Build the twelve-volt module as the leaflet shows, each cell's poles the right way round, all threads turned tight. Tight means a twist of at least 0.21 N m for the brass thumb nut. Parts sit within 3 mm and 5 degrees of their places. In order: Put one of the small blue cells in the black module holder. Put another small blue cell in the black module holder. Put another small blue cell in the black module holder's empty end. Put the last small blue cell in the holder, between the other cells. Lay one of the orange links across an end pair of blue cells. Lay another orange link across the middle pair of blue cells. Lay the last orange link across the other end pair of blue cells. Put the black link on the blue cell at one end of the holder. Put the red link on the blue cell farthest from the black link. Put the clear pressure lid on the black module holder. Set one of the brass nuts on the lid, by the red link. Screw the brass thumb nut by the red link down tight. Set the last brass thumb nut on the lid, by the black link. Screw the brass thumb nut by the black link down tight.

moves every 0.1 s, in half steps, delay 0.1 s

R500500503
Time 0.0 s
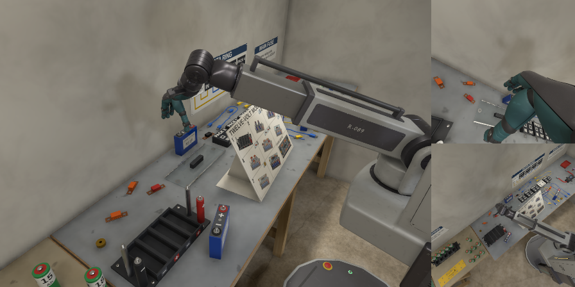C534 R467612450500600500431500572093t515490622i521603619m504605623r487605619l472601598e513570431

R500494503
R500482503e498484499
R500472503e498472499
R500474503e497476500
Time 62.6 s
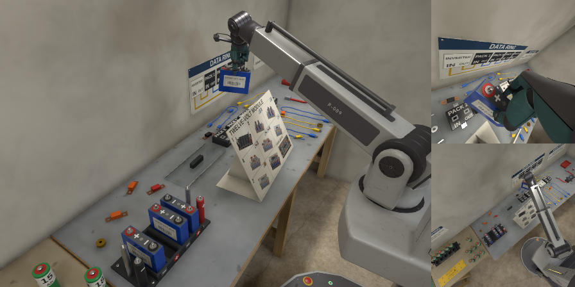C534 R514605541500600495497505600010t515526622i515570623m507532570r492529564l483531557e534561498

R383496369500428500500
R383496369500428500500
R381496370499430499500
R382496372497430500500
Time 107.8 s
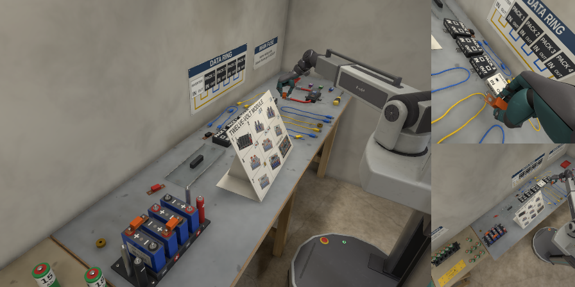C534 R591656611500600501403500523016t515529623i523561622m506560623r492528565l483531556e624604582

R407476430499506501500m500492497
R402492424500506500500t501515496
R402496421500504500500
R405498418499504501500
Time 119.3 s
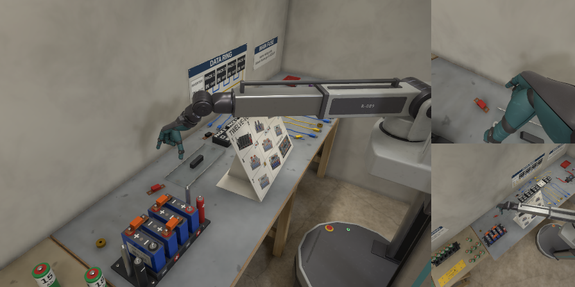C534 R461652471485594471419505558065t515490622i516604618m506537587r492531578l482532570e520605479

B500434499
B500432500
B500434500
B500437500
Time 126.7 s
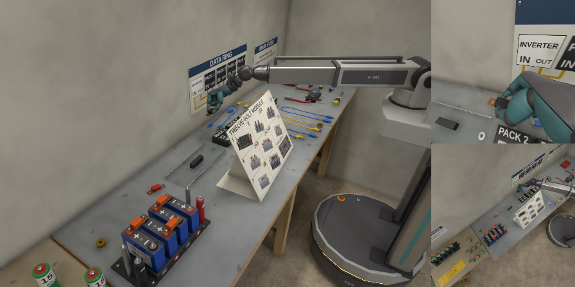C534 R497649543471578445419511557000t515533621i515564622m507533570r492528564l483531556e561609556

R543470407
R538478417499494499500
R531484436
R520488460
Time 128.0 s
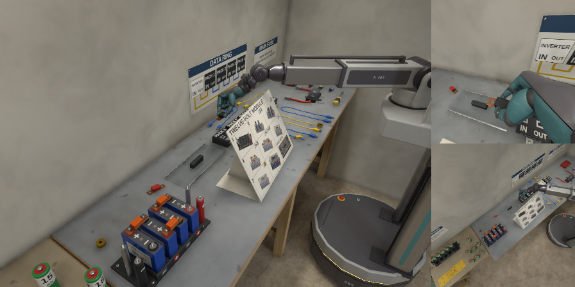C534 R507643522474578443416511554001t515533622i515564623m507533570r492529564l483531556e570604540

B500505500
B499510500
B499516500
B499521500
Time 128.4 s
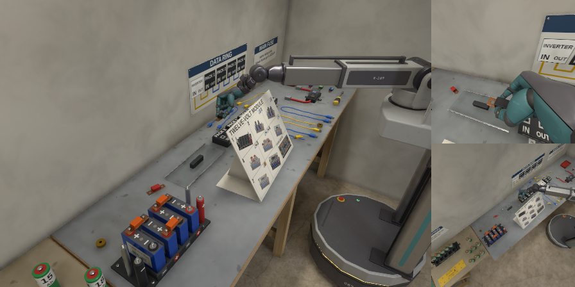C534 R504643518474578443416511554001t515533622i515564623m507533570r492529564l483531556e568604536

B499526500
B498531500
B498535500
B497540500
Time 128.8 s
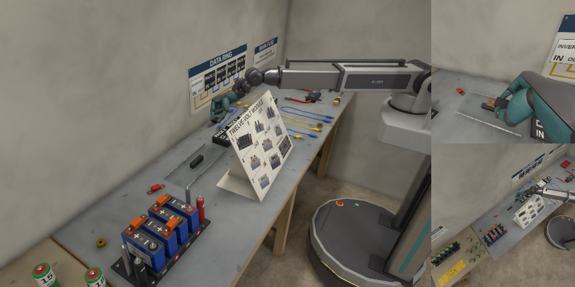C534 R498643507474578443416511554001t515533622i515564623m507533570r492529564l483531556e561604524

B497544500
Rt502510497 B497547500
B497550500
B497554499
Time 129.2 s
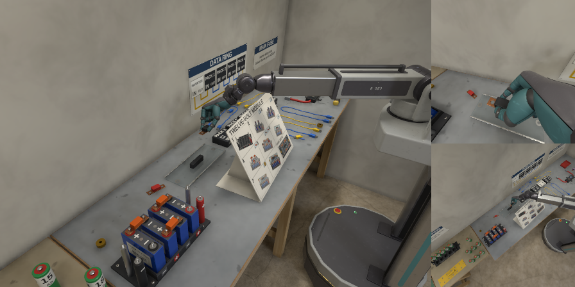C534 R488643489474578443416511554001t515533622i515564623m507533570r492529564l483531556e551604506

B497555499
B497557500
B497558500
B496559500
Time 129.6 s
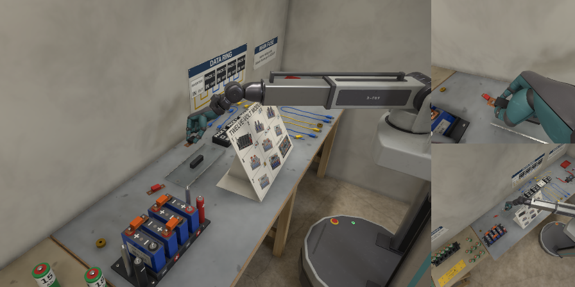C534 R473643465474578443416511554001t515533622i515564623m507533570r492529564l483531556e538604485

B496560500
B497560500
B497560500
B496559500
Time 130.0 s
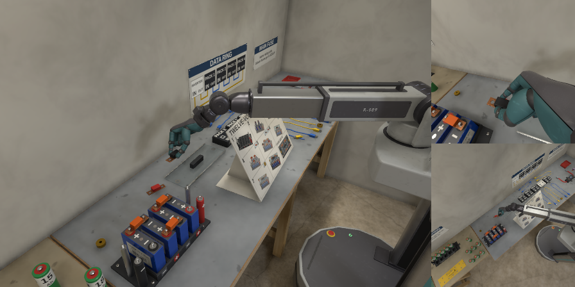C534 R459644441474578443416511554001t515533622i515564623m507533570r492529564l483531556e524604462

B496557500
B497554500
B497552499
B497549499
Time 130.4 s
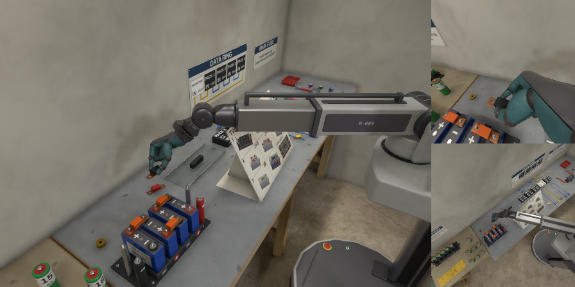C534 R449644423473578443416511554001t515533622i515564623m507533570r492529564l483531556e512604441

B497546500
B498542500
B498538500
B498534500
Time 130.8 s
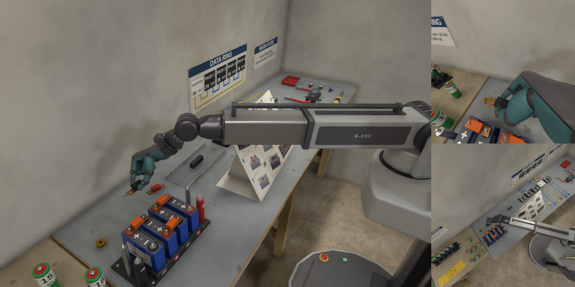C534 R439644407473578443416511554001t515533622i515564623m507533570r492529564l483531556e502604425

B498529500
B499523500
B499519500
B499514500
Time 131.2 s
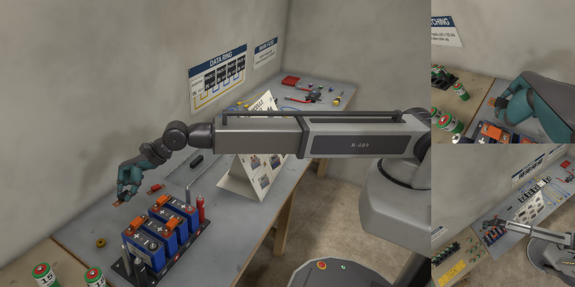C534 R434643398473578443416511554001t515533622i515564623m507533570r492529564l483531556e497604415

B499508500
hold
hold
hold
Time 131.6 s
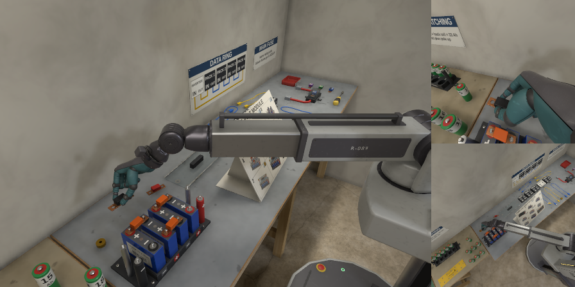C534 R433643396473578443416511554001t515533622i515564623m507533570r492529564l483531556e496604414

hold
hold
hold
hold
R518502478500498500500
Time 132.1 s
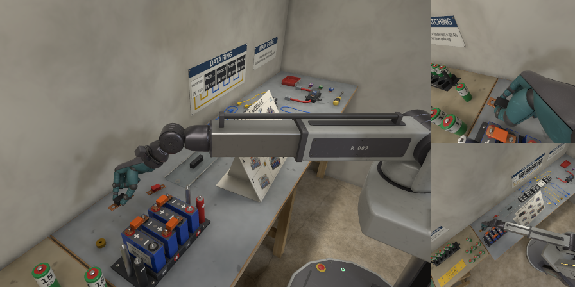C534 R433643396473578443416511554001t515533622i515564623m507533570r492529564l483531556e496604413

R538508449500496500500
R556512425500496500500
R566514412500494500500
R569520410500492500500
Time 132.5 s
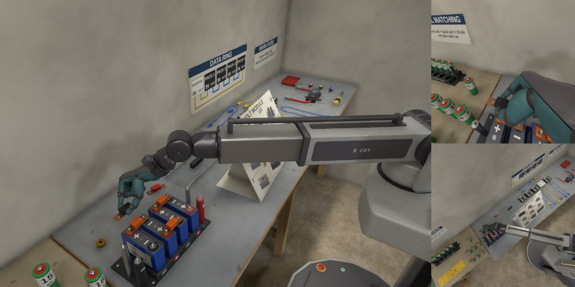C534 R442646383475578443415511552001t515533622i515564623m507533570r492529564l483531556e507606401

R563528418499494499500
R542542445499496499500
R520550474
R506536492
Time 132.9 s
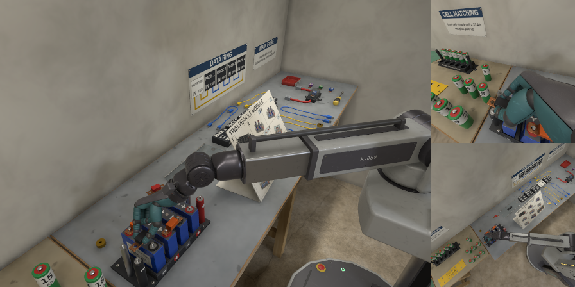C534 R454653368477578442413511549001t515533622i515564623m507533570r492529564l483531556e515614391

hold
hold
R498500504
hold
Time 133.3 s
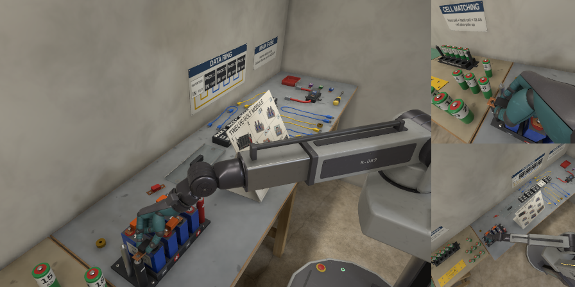C534 R454657367477578442413511548001t515533622i515564623m507533570r492529564l483531556e515615391

R500500503
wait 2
R496506504501500501500
R494512505504502504500
R494510505
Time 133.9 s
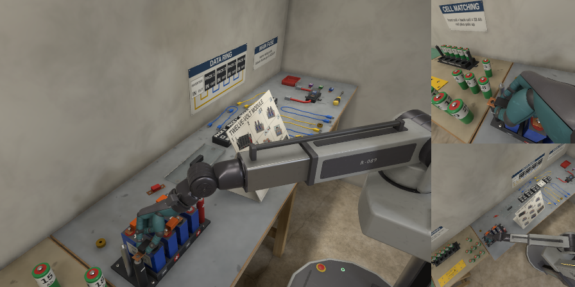C534 R453658367476578442413510549001t515533622i515564623m507533570r492529564l483531556e515617391

hold
hold
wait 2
R497504503500502500500
R497510503
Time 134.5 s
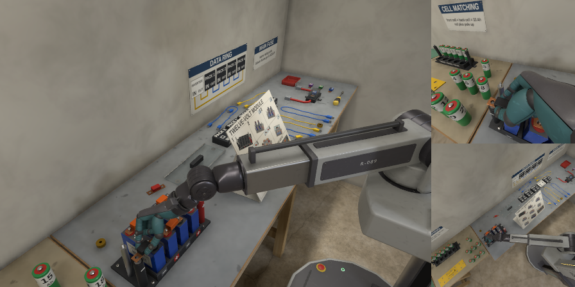C534 R453659367475579443413508549001t515533622i515564623m507533570r492529564l483531556e515618390

R497512503500502500500
R500512503
R500512503
R498512504
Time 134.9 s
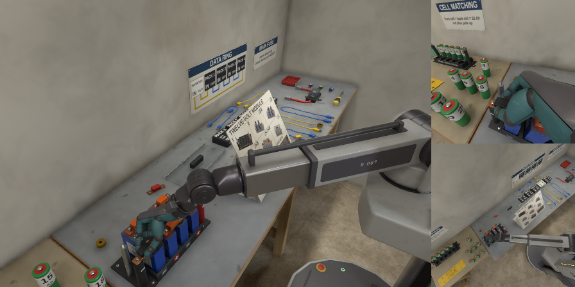C534 R453661367474579444414508550001t516532622i515564622m507533570r492529564l483531556e515620390

R498508504
R500506503t500513495i501492498
R499506501t500515494i501490497
Rt500517494i502487497
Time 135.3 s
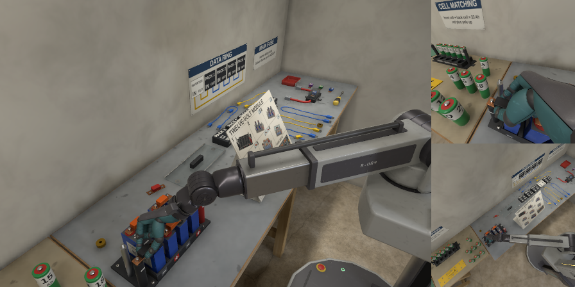C534 R453663368474579444414508550001t516533622i516564622m507533570r492529564l483531556e515621390

Rt500518493i502484496
Rt501520492i503482495
Rt501521491i503481495
Ri503482495
Rt500516494i502486497r500500499l500500501
R497502503t500506498i501495499
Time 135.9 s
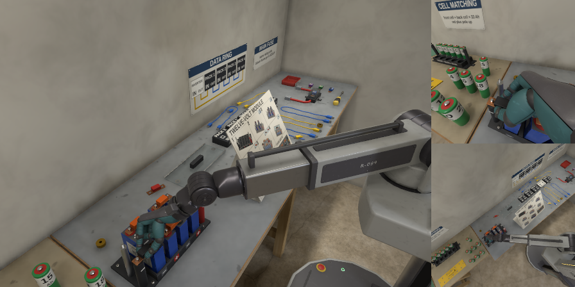C534 R453663368474579444414508551000t516532622i516563622m507533570r492529564l483531556e515621390

R497500503t500499500i500501500r499500500l501500500
Rr499500500l501500500
Ri500502500r500501500
R500500503t500500499r501500500
Rt500498500i500504500
Rt500497500r500500499
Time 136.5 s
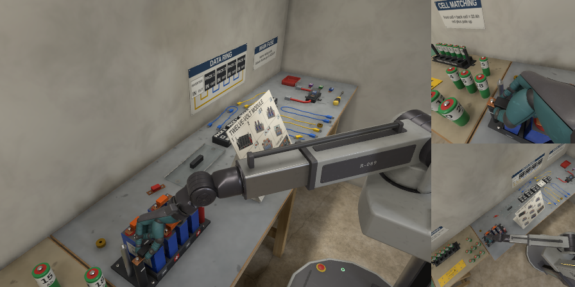C534 R452663367474579444414508550004t516530622i516565623m507533570r493529564l483531556e515621390

hold
Rt500497500m500500503r499500503l500500502
Ri499501500m500501510r499499506l500500505
R500494503t499498500m500501507r499501510l499501510
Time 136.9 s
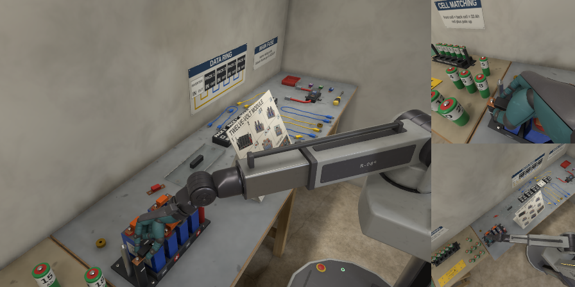C534 R452663368474579444414508550009t516527622i516568623m507533571r492529565l483531557e515621390

R500470503i499501500m499503511l499500507
R500446503r500501505l500500506
R500436503i500501500m500502507r500502504l500501506
R500440503m500501504
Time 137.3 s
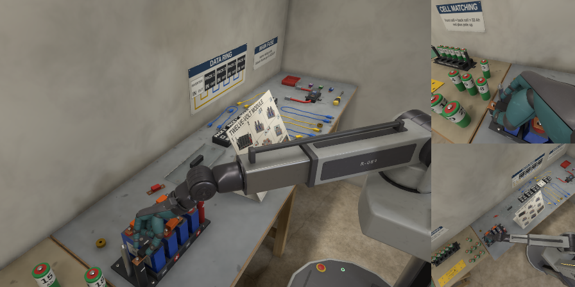C534 R452655368474579444414508551012t515525622i515569623m506535583r492530575l482531566e515612390

R500462503l500501502
Rm500501502r500500501l500501502
R499498501
hold
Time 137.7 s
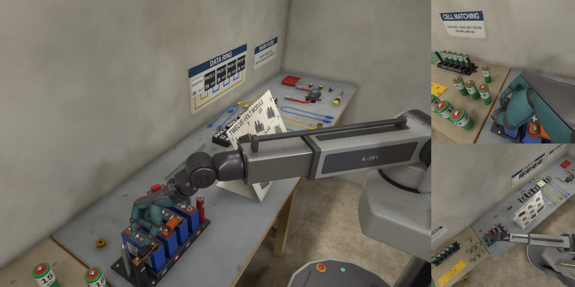C534 R452648368475579444414508550013t515525622i515570623m506536587r492531578l482532570e515608390

hold
Rl500500501
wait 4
Rt500496501i500505501m499502503
Rt500486502i502516500m498511519
Rt500474502i504526498m498538534
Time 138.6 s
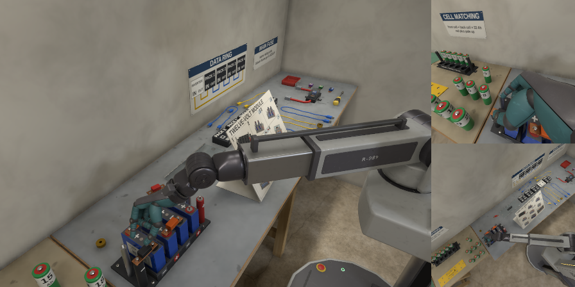C534 R452648367475579444414508550021t515521623i515575623m506539592r492531578l482532570e515608390

Rt500471500i508528496m499559532
Rt500477498i506520496m499553518
R500498503i505510498m503536504
Rm502516499
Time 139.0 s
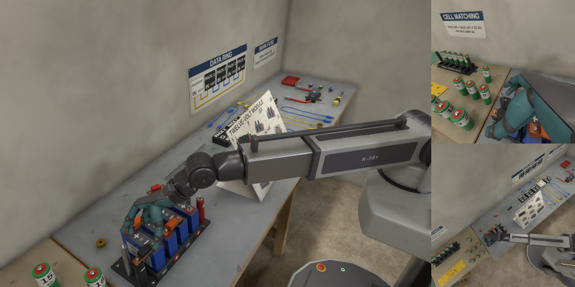C534 R452648367475579444414508550093t515492622i523603619m504598624r492531578l482532570e515608390

hold
R500498508t500501500i500499501m501499500
R497492532504502496500t500505500i500495502m500494500
R493482561510506493500t500509500i500492502m500490500
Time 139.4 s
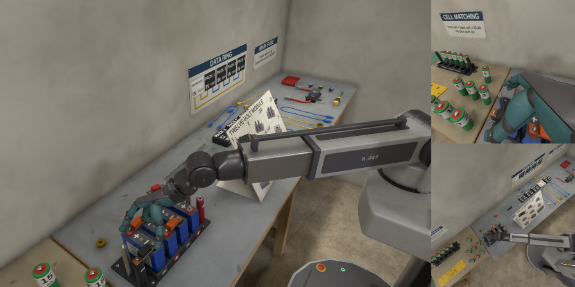C534 R452647370475580445415509551093t515492622i524602620m506602623r492531578l482532570e514607392

R490474590515508489500t500511500i500490503m500489500
R489468613519510485500t500511500i500490502m500489500
R487464623522512485500t500511500m500489500
R487466623522514485500t500511500i500492501m500489500
